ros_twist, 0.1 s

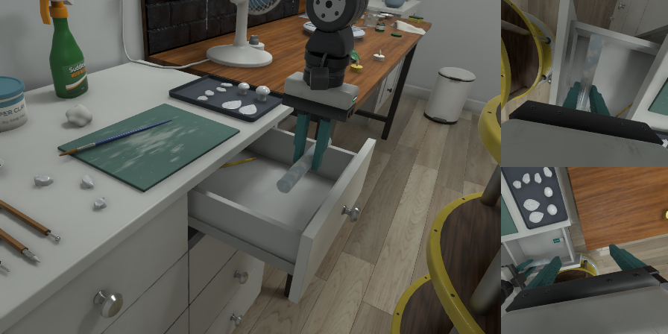R 588 -231 331, 0 0 -100, 0 -100 0, 110. L 524 45 138, 0 0 -100, 100 0 0, 24. Camera 355 607 467, 38 -76 -53, -87 -49 8

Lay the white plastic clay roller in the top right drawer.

right_twist: {linear: {x: 0.000, y: 0.000, z: 0.000}, angular: {x: 0.00, y: 0.00, z: 0.00}}
right_gripper: {position: 0.110}
left_twist: {linear: {x: -0.001, y: -0.002, z: -0.036}, angular: {x: 0.00, y: 0.00, z: 0.00}}
left_gripper: {position: 0.000}
